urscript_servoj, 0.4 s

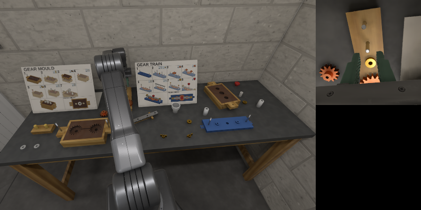R joints -3 70 28 0 82 13, 801 -32 103, 0 0 -100, -18 -98 0, 26. Torso joints 458. Base. Camera -87 -23 705, 70 -20 -69, -27 -96 0
servoj([-0.0450, 1.2274, 0.4913, 0.0012, 1.4236, 0.2216])
rq_move(194)
set_torso([0.458])
set_base([0.000, 0.000, 0.0000])

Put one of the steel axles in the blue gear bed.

servoj([-0.0468, 1.2707, 0.5186, 0.0012, 1.3510, 0.2233])
